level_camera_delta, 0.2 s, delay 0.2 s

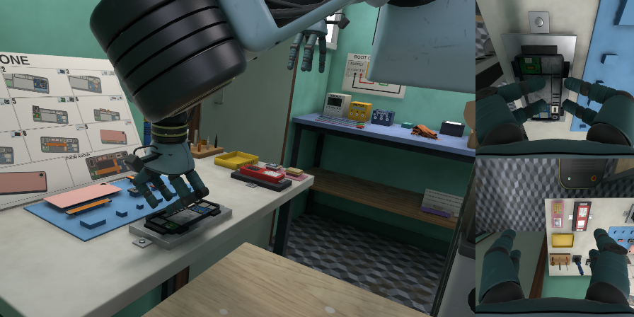R 185 -4 980, 0 100 0, -53 0 -85, 112, tips 19 -66 131, 19 66 131, -19 66 131, -19 -66 131. L -95 273 595, 4 100 6, -85 0 53, 22, tips 18 19 110, 19 -19 109, -19 -19 109, -19 19 109. Base. Camera 1119, 3 26 96, 99 -11 0

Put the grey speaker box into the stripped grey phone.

R500500500500500500500 L451500582502500499501t500500500i500500500m500500500r500500500 B500500500
